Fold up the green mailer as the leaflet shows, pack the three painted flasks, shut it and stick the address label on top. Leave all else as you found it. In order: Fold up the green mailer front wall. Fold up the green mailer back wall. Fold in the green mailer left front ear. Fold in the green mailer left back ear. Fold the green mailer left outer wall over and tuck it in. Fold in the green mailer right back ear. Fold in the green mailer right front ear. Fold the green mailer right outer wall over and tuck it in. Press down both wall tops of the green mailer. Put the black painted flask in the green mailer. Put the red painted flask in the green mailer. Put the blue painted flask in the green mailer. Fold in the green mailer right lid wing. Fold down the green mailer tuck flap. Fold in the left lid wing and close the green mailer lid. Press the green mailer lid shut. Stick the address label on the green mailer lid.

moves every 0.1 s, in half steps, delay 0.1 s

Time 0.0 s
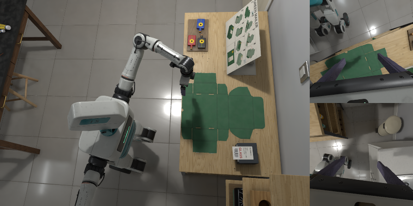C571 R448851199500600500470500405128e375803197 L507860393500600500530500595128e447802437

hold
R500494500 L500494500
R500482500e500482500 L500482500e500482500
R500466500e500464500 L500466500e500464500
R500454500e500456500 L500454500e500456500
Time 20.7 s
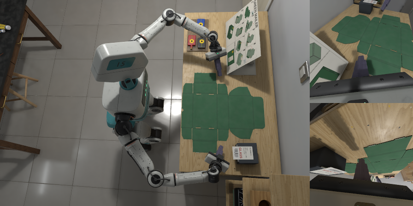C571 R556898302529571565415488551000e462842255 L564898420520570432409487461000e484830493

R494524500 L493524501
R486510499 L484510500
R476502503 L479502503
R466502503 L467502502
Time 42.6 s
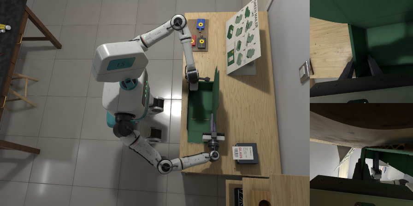C571 R548891353508514599400499508002e471862273 L524900406512598517493518402047e499801463

L500496516507498499490
L502492514500500500460
L501494510496500501490
L501492504486500502490
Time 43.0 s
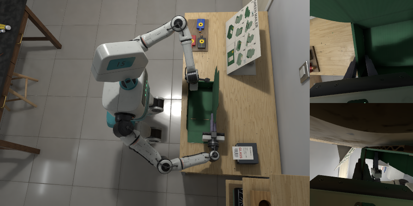C571 R548890353508513599400500509002e471862273 L524899409512597521494522403029e500800459

L500490497476502503490
L500494494473502502491
L502498496477502501477
L502498496487502501500
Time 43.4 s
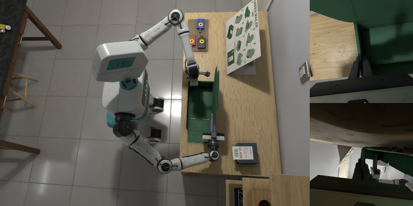C571 R548890353509513599400500509002e471862273 L524898408511599502492503400009e496802472

hold
hold
hold
hold
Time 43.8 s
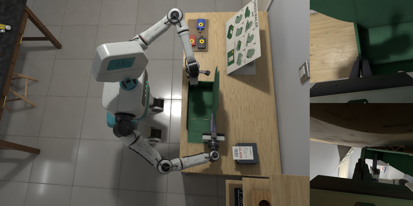C571 R548890353509513599400500509002e471862273 L524898408510599500491501400008e495803474

hold
hold
L499512498497498500505
L499524498
L500528500
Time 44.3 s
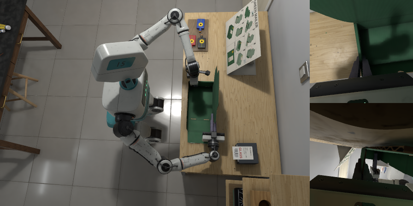C571 R548890353508514599400500509002e471862273 L524899408510599499491500400008e495803475

L500536500
L500542500498498501505
L498544501500498503500
L497536500
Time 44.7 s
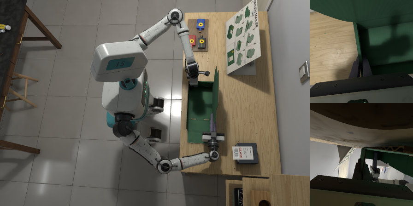C571 R548891353509514599400501509002e471862273 L524901408511599499491500400010e495804474

hold
hold
hold
hold
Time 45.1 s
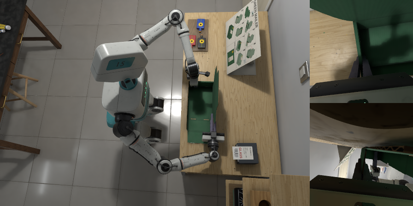C571 R548891353509514599400500509002e471862273 L524902408511599499491500400009e496805474

hold
hold
R501500502500500500520 L496510501498500501490
L496500501e497494500
L497498500
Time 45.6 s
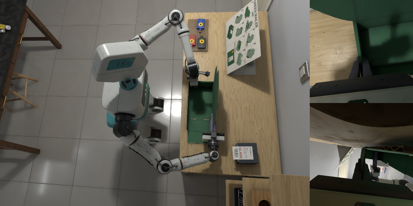C571 R548891353509514599400500509002e471862272 L524902408511599499491499400009e495805474

hold
hold
R498500491
R493496453500500503500
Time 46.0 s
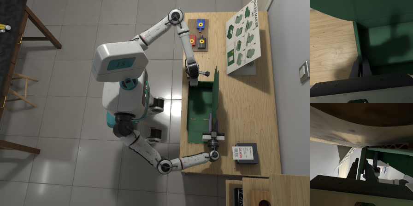C571 R548890353509514599400500509022e471862273 L524902408511599499491500400009e495804474

R489490414501500504496
R488486396
R493490397496500495487
R506504407481500485500
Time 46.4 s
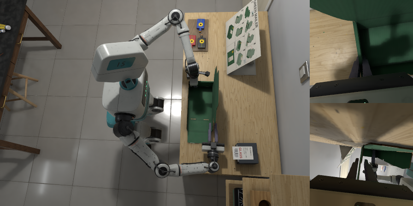C571 R546888331509515598400500509009e467858266 L524902408511599499491500400009e495804474

R521516423465498472491e508460485
R532524467456496464500e512460489
R536526511454494463500e508470493
R525522558468496472500e505486496
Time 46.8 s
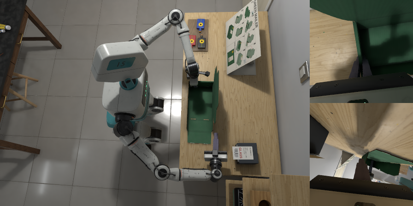C571 R551892322513537592403523504000e469852264 L524902408511599499491500400009e495804474

R506514580481498485500
R475506551486498483500
R451500511486498481500
R439500500484498479500
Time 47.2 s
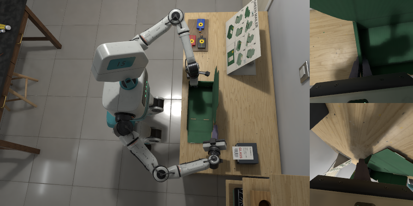C571 R549894334517549585408538497000e467850262 L524902408511599499491500400009e495804474

R438500514484496479500 L500500500500498500500
R444500530486494478500
R455500542486494478500
R470500553483496478500
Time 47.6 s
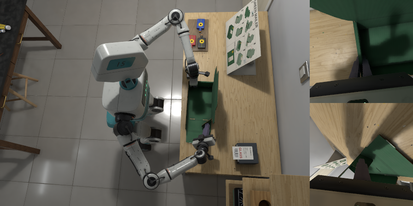C571 R537894338525555579416553489000e454847252 L524902408510599499490500401009e495804474

R486500560482496476500
R504500563483494475500
R520500559483494475500
R538498552482496473500
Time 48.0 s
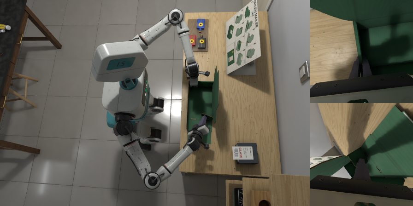C571 R536894352535560572430567477000e458845253 L524902408511599499492500400009e495804474

R545498543483496475500
R531498523491498484500
R507498499
R476486457502502506500
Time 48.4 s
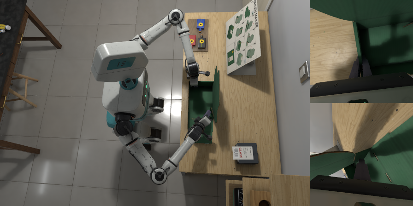C571 R542894358541561568439573471000e464845257 L524902408511599499492500400009e495804474

R453472419508506515500
R437474404510508518500
R427484407510506521500
R421496413511506522500
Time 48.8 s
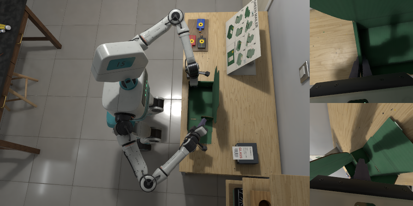C571 R532889341538562569430568477000e451840249 L524902408511599499492500400009e495804474

R416508419513508524500
R407516433513510524500
R397518452514510525500
R394520489513508524500
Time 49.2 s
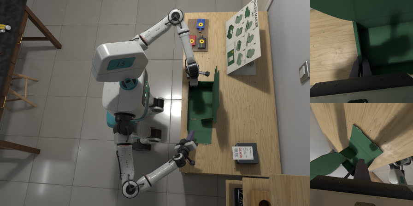C571 R512891325532561572418556489000e429833241 L524902408510599499492500400009e495804474

R405520528510506521500
R447516570506504513500
R497508590504502507500
R536502553504502510500
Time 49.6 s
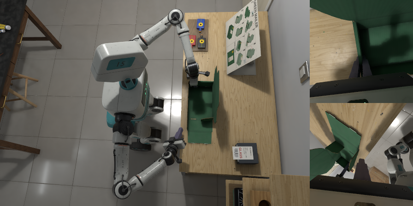C571 R497895334528560575412546496000e420828240 L524902408511599499492500400009e495804474

R559496504505504512500e555524508
R570492495505506514500 L500498500
R570492510506506516500
R562494534506508516500
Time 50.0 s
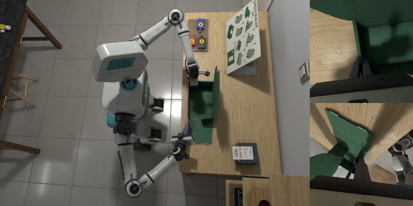C571 R510894338524560576407537500000e433836242 L524902408510599499493500400009e495804474

R549496553506508516500
R525498565506508516500
R505500570506510516500
R481500570507508517500
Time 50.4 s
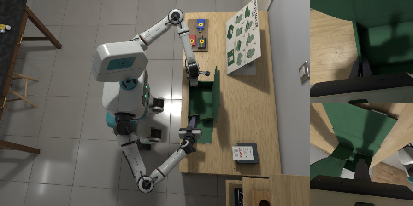C571 R518893352520560578403523508000e450842248 L524902408510599499492500400009e495804474

R466502562507508517500
R473502537
R489502512503502503500
R497502500
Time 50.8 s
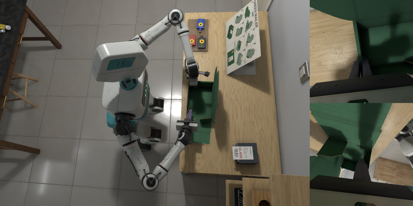C571 R513894361519559579402515512000e453843250 L524902408511599499490500401009e495804474

R499502498
R502500493
R517488459
R529476421498500501510e470476481
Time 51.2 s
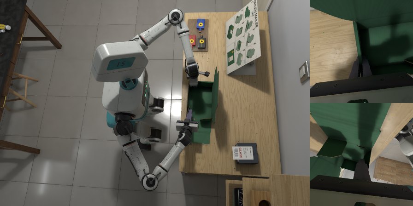C571 R513893359518558579402514512000e453843250 L524902408511599499490500400009e495804474

R521472402501504502500
R504476398504508505525
R484486400505512509500
R471490400505516509533
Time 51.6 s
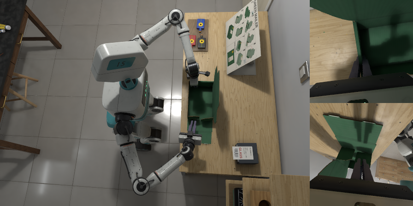C571 R517888337520558579402511517019e442838245 L524902408510599499492500400009e495804474

R464496401505516509500
R462502403505512509517
R462516403505508506500 L500500500493500501500
R463532413503504503507 L500500500487500501500
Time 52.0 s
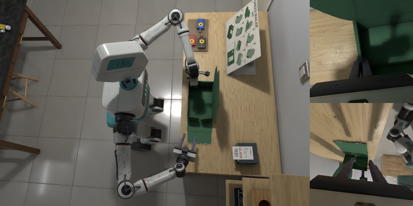C571 R508889312526556579404504528058e421828240 L524902408510599497492498400009e495805475

R471554446 L498498501484500500500
R483570483 L501498502483500502500
R496550522
R504518550
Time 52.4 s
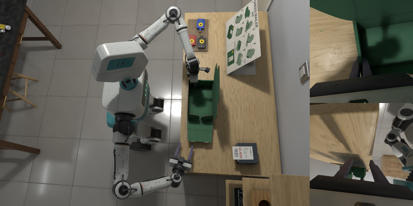C571 R504900306526556579404503529065e420828240 L524902408509599487492488401009e492807481

R507502560
R507502566
R510500584
R510496600
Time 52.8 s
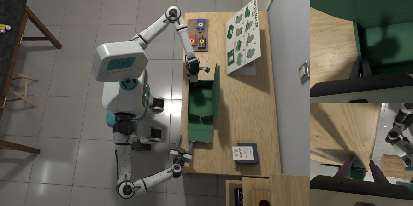C571 R505901320525556579404503529065e424832241 L524902408509599488492488401009e491807481

R509474586494506502500e535504504 L499500498504500499500
R506454559488512505504e521484500 L499500498510500499500
R507462542492520497500e504488499 L500500500511500498500
R506482540499524487500 L502500499511500498500
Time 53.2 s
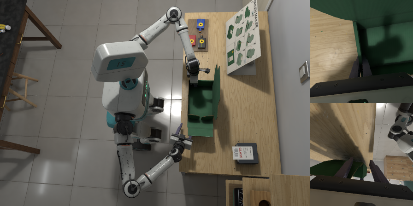C571 R507894337530560574406504535065e430833241 L524902408509599491492492401009e493806479

R505486549507518481500 L499500498511500498500
R509484559510508478496 L499500498509500498500
R511482555503500473500 L500502500507500499500
R511480530491494463500e497538505
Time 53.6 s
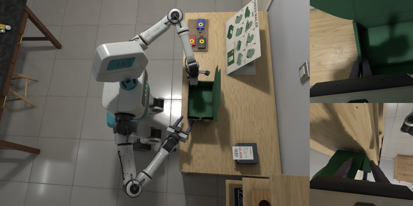C571 R508891348546551572412515545069e432835242 L524902408510599498491498400009e495805476

R511478509480490456500e484532503
R512480505470480460500
R515484511461468470500
R513490515454462481500
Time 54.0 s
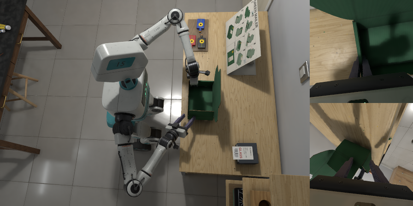C571 R511886350553549569417547530066e432840243 L524902409510599498492499400009e495805475

R506500513451462490508
R500500516449462494500
R499506514446464496512
R502510511446464499500
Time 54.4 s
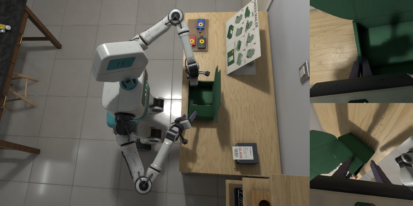C571 R512886353539572558420557483078e451838248 L524902408510599500492500400009e495804474

R502514509448464501500
R504518505449462499500
R506522500450458501500
R508526493451458505500
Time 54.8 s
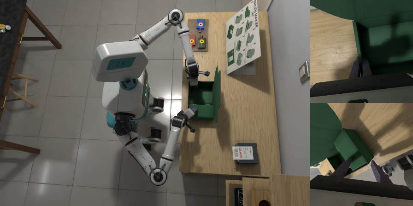C571 R513889355526589537432544442078e470835260 L524902408511599499492500400009e495804474

R512530489454456505479e567472561 L499498498498500501500
R516530488462450499500
R521528487469448495462
R522528489471448494500
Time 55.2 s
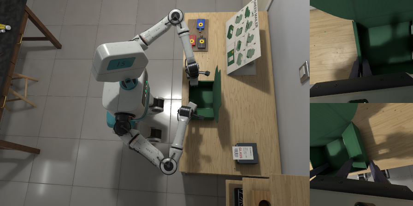C571 R515894353516597518455524414054e479831269 L524902409511599500494500400009e495804474

R522530494469450498500
R514530495458462507500
R505526493452476512507
R498518489455490510500
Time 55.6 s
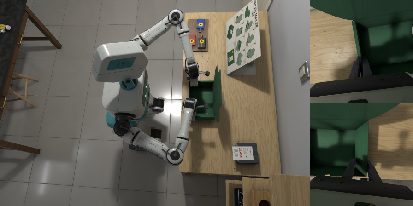C571 R519900351509599490488492401041e490827286 L524902408511599500494500400009e495804474

R498510489466500503490
R498502486482504500481
R499496487496502498490
R501492483502502499490
